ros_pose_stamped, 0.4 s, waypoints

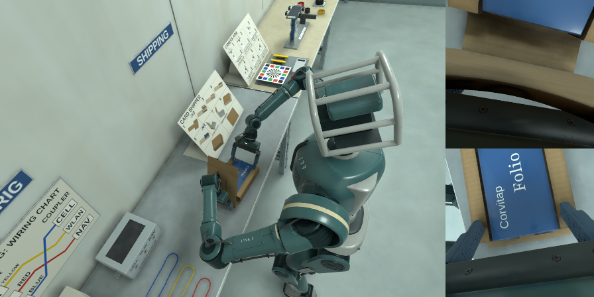R 419 -142 60, 8 57 -82, 99 -14 0, 110. L 452 81 27, -2 -11 -99, -99 14 0, 109. Base. Camera 64 578 1168, 34 -54 -77, -91 -40 -12
right_pose: {position: {x: 0.4194, y: -0.1420, z: 0.0605}, orientation: {x: -0.719, y: -0.627, z: -0.228, w: 0.198}}
right_gripper: {position: 0.1097}
left_pose: {position: {x: 0.4520, y: 0.0813, z: 0.0274}, orientation: {x: 0.654, y: -0.755, z: 0.034, w: 0.042}}
left_gripper: {position: 0.1093}
base: {forward: 0.0000, left: 0.0000, turn_left: 0.000}

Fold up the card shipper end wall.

right_pose: {position: {x: 0.4199, y: -0.1416, z: 0.0516}, orientation: {x: -0.719, y: -0.627, z: -0.227, w: 0.194}}
right_gripper: {position: 0.1100}
left_pose: {position: {x: 0.4493, y: 0.0562, z: 0.0428}, orientation: {x: 0.639, y: -0.744, z: 0.126, w: 0.146}}
left_gripper: {position: 0.1091}
base: {forward: 0.0000, left: -0.0001, turn_left: 0.000}
